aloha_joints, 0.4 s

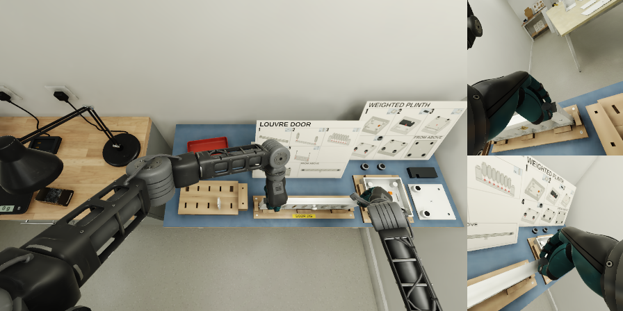R joints -5 42 -15 102 6 -65 62, 480 -409 970, 0 0 -100, 83 -56 0, 13, tips 16 33 123, 24 62 124, 6 62 124, -10 43 56. L joints 50 4 -81 62 89 -81 -99, 389 -74 969, 0 1 -100, 88 48 0, 14, tips 15 -32 124, 24 -60 125, 6 -61 125, -10 -42 56. Torso joints 592. Base. Head 16 67. Camera 216 16 1732, 38 10 -92, 27 -96 0
[0.879, 0.068, -1.405, 1.082, 1.559, -1.415, -1.730, 0.14, 0.015, -0.032, 0.124, 0.024, -0.060, 0.125, 0.006, -0.061, 0.125, -0.010, -0.042, 0.056, -0.081, 0.734, -0.258, 1.788, 0.112, -1.131, 1.082, 0.14, 0.016, 0.033, 0.123, 0.024, 0.062, 0.124, 0.006, 0.062, 0.124, -0.010, 0.043, 0.056, 0.592, 0.000, 0.000, 0.000, 0.272, 1.170]

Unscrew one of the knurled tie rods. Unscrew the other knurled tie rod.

[0.811, 0.223, -1.369, 1.306, 1.487, -1.163, -1.318, 0.00, 0.018, -0.043, 0.121, 0.023, -0.054, 0.123, 0.006, -0.055, 0.123, -0.010, -0.043, 0.056, -0.095, 0.947, -0.327, 1.764, 0.425, -0.795, 0.732, 0.00, 0.016, 0.059, 0.113, 0.022, 0.049, 0.120, 0.005, 0.050, 0.120, -0.010, 0.042, 0.057, 0.592, 0.000, 0.000, 0.000, 0.272, 1.170]
